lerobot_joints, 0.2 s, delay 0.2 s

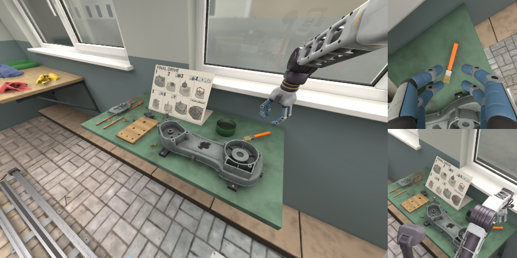R joints -13 35 80 4 59 128, 946 160 136, 8 8 -99, -46 -88 -11, 36, tips 18 -26 146, 18 26 147, -18 26 147, -18 -26 147. Torso joints 328. Base. Head 29 39. Camera 313 231 491, 68 37 -63, 48 -88 0
{"j1.pos": -12.7, "j2.pos": 35.3, "j3.pos": 80.2, "j4.pos": 4.3, "j5.pos": 59.2, "j6.pos": 128.0, "grip.pos": 28, "thumb_x.pos": 18.4, "thumb_y.pos": -25.6, "thumb_z.pos": 146.3, "index_x.pos": 18.4, "index_y.pos": 25.9, "index_z.pos": 146.6, "middle_x.pos": -18.4, "middle_y.pos": 25.9, "middle_z.pos": 146.6, "ring_x.pos": -18.4, "ring_y.pos": -26.0, "ring_z.pos": 146.6, "t1.pos": 328.2, "forward.pos": 0.0, "left.pos": 0.0, "turn_left.pos": 0.0, "pan.pos": 28.5, "tilt.pos": 39.1}

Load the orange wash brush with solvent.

{"j1.pos": -12.9, "j2.pos": 38.2, "j3.pos": 78.0, "j4.pos": 4.4, "j5.pos": 58.0, "j6.pos": 143.1, "grip.pos": 28, "thumb_x.pos": 18.4, "thumb_y.pos": -25.0, "thumb_z.pos": 146.0, "index_x.pos": 18.4, "index_y.pos": 26.4, "index_z.pos": 146.7, "middle_x.pos": -18.4, "middle_y.pos": 26.4, "middle_z.pos": 146.7, "ring_x.pos": -18.4, "ring_y.pos": -26.4, "ring_z.pos": 146.7, "t1.pos": 328.2, "forward.pos": 0.0, "left.pos": 0.0, "turn_left.pos": 0.0, "pan.pos": 28.5, "tilt.pos": 39.1}
